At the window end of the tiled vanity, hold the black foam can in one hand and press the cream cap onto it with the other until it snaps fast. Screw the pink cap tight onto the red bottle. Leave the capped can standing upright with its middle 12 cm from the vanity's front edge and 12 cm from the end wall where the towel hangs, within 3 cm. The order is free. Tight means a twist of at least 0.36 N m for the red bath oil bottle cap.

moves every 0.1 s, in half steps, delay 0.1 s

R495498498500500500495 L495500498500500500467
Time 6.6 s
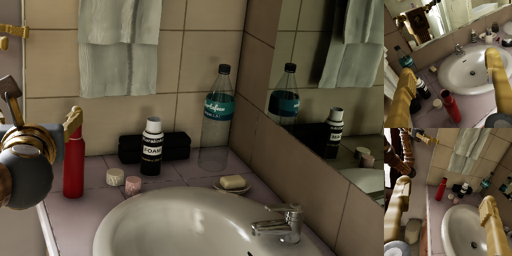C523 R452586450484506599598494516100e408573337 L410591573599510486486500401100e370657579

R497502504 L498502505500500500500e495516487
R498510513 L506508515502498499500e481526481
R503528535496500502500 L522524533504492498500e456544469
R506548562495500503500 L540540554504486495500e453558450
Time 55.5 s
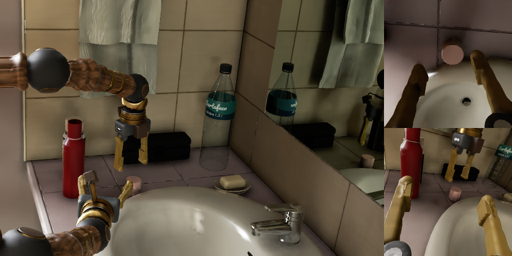C523 R468665545499500600600503501095e447631423 L479679594501600499572500569065e429596537

hold
hold
hold
hold
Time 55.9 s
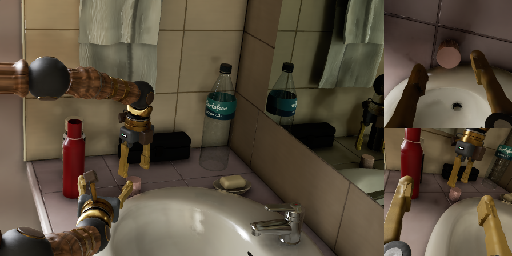C523 R468665545499500600600503501095e447631423 L480682595499600499566501575065e429601540

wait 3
L493498497500498500500
hold
L491498497
hold
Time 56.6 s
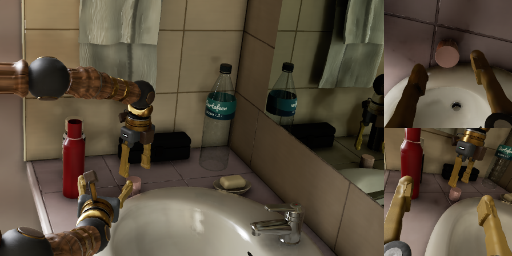C523 R468665545499500600600503501095e447631423 L481682595500600500566501575065e429602541

hold
hold
L488506496
L488516496
L486534497499498498500
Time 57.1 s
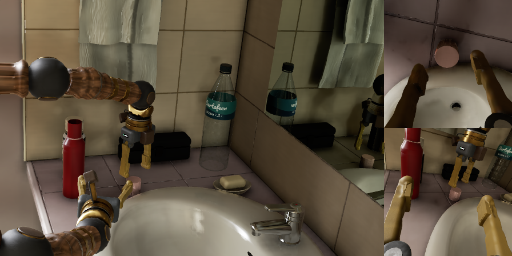C523 R468665545499500600600503501095e447631423 L481682595499600500566501575065e429602541

L486548497
L486556497501498497500
L485556495
L485544495
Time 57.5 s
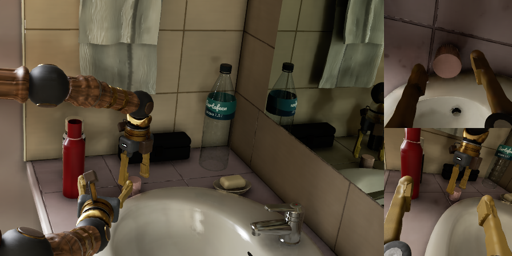C523 R468665545499500600600503501095e447631423 L481690595500600499565500576065e429606542

L487532494499500498473
hold
L487508494
hold
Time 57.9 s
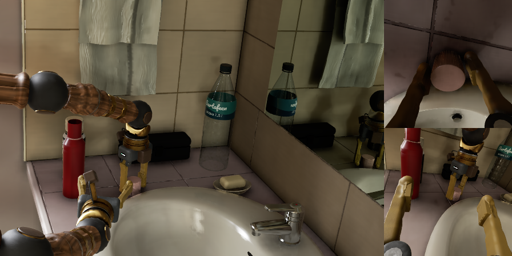C523 R468665545499500600600503501095e447631423 L481696595500600499565500576041e428611543

hold
L486498497500498500500
L486498497500498500497
hold
hold
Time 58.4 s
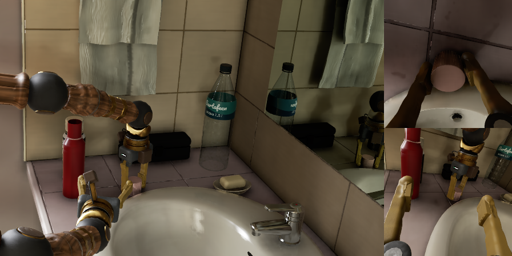C523 R468665545499500600600503501095e447631423 L481696594500600499565500576040e428611544

hold
hold
L483490496500498500490
L483478496500498500490
L482452495500492500490
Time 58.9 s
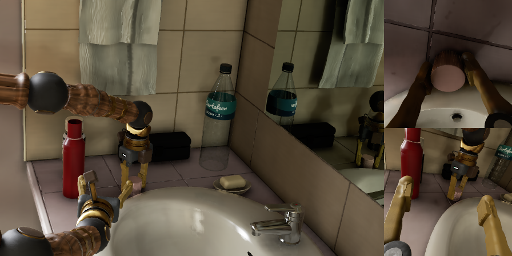C523 R468665545499500600600503501095e447631423 L481695595500600499565500576040e428611544

L476424492497482499500
L460396490493464504500
L443376489490444507500e502432499
L427362487485426510500
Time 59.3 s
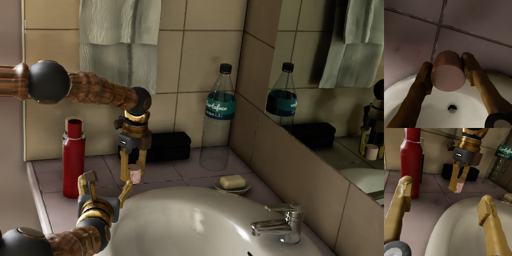C523 R468665545499500600600503501095e447631423 L479683594501600498557501582040e429603539

L419354486483414511500
L417350482482408512500
L421348482484406513500
L420352480483404511500
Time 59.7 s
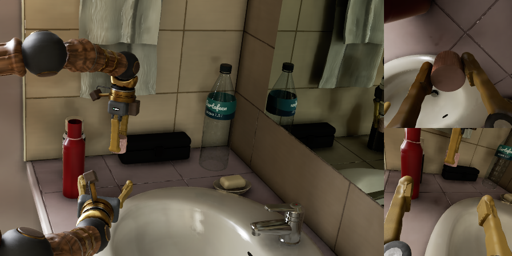C523 R468665545499500600600503501095e447631423 L468661592498599489515511598040e428586534

L420360480483408511500
L416384481485420510500
L414416482488436508500
L414458482492458505500
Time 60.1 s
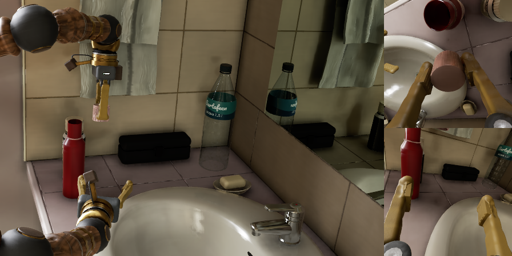C523 R468665545499500600600503501095e447631423 L455640589501598481467519593040e424572530

L420490483495476503500
L434512486
L451518491498496501508
L468516495
